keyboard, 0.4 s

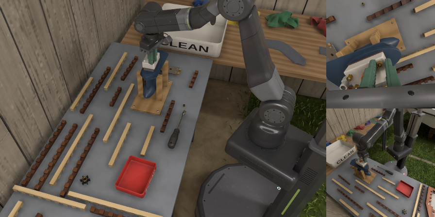R -43 851 1052, 1 100 0, -57 1 -82, 16. Base. Camera 1115, 0 74 67, 100 0 0

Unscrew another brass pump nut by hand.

> e42
